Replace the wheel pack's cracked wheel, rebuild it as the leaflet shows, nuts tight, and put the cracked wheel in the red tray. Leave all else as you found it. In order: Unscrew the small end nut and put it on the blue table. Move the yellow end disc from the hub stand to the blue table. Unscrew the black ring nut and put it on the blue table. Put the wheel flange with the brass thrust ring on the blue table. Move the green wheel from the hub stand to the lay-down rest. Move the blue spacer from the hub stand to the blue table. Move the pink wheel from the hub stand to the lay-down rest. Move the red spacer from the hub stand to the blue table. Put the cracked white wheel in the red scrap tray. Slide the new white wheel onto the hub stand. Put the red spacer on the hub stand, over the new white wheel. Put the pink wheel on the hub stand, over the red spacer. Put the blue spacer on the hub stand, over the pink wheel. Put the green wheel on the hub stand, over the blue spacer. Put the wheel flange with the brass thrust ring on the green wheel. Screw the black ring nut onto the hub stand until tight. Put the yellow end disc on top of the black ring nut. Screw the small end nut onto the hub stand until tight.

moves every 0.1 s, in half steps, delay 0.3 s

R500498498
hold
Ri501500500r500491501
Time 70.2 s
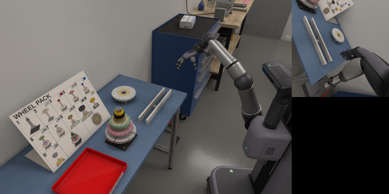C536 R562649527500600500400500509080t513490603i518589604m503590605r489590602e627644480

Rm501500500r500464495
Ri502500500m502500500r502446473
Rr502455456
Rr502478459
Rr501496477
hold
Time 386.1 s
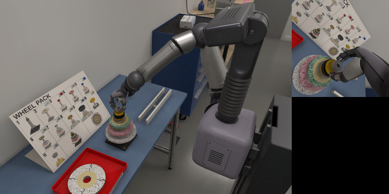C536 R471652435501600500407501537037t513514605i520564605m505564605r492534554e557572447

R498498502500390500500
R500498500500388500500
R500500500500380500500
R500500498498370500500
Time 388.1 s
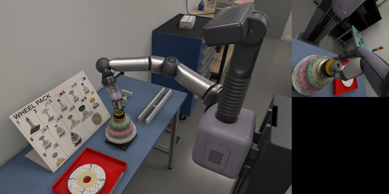C536 R471652436500600500549500413027t513519605i520559605m505559605r492534555e530611458

R500500498502606502500t502523493i498491497m499490496
R500498500500632502500m499490496r500500498
R502498498500640500500t503523492i498489497m499489496r500500498
R500498498498640500500m500489496r500500498e601460537
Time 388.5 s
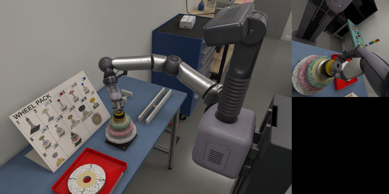C536 R471652436500600501523501403023t512521604i520556605m506558605r492534554e538610465

R500498498498636502500i498488496r500500498
R500498498498626502500r500500498
R500498496498616502500
R500498496500612502500r500501498
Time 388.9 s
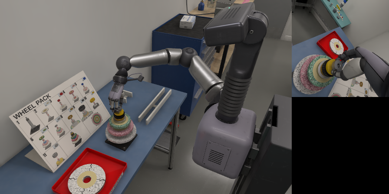C536 R471652436501600501440502420022t513523604i520557605m505557605r492534551e555603472

R500498496500610500500
R500498498500610500500
R500498500500618500500r500501498
R500498500500630500500
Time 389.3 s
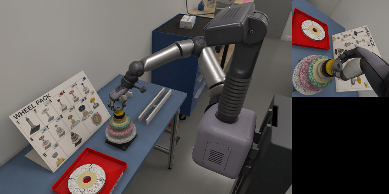C536 R471652435500600501402501481022t512522604i520556605m505557605r492534549e560583461

R500498500502640502500
R500498500502644502500t503521493i499489497r500501499e428490365
R500498500502642502500t503520493m500490496
R500498500502642500500t503522492m500489496
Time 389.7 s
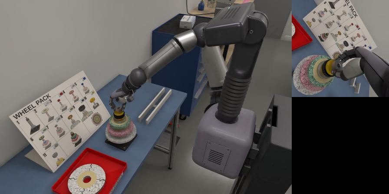C536 R471652435501600499415501553022t512522604i520557605m505557605r492536547e552567432

R500498500500640500500i498489497m500490496e416550453
R502498498500640500500e417564495
R502498498500606498500
R502498498500558498500
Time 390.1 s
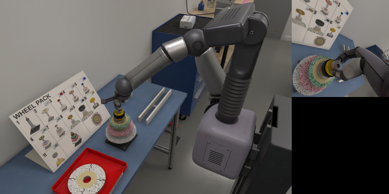C536 R470652435500600500489500599022t513522604i521556605m505556605r492536547e538572416

hold
Rt503522493
Rt502515496i498492498m500493498
Rt502514496i498493498m500494498
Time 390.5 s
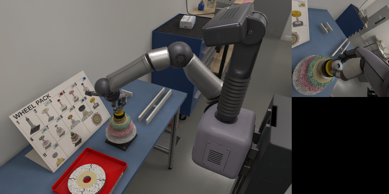C536 R470652435500600500545500589022t512522604i520556605m505557605r492536546e530579417

R502498500500498500500t501507498i499497499m500497499e501498508
R502498500500494500500t500500499i501500500m500500499e503496510
R502498500500478500500t500499500i500502500m500501500e513488509
R502498498500458500500t500498500i500503500m500503500
R502498498500426500500t500497500i500504500m500504500
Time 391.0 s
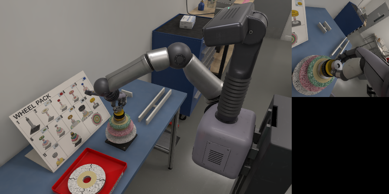C536 R470652435500600500545500589023t513521604i520557605m505557605r492536546e530578418

R502498500500394500500t500494500i500506500m500506500r500499503e564454529
R502498500500372500500m500504500r500499504
R502498498500364500500t500497500r500499504e582464569
R502498496498364500500r500499505
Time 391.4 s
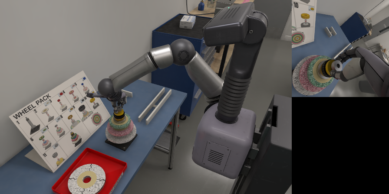C536 R470652435501600500514500599030t513518604i521560605m505561605r492536547e536573420

R502500496498364500500r500499504
R502500498498368500500r500499504e568522623
R502500498500374502500
R500498500500380502500e549586649
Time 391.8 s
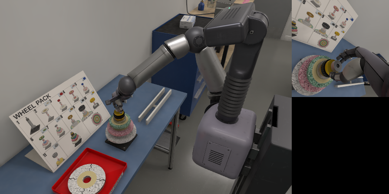C536 R470652435501600500435501576037t513514604i520564605m505564605r492535552e550568434

R498498500500388502500
R498500504500392500500
R498500504500392500500
R500500502500388500500
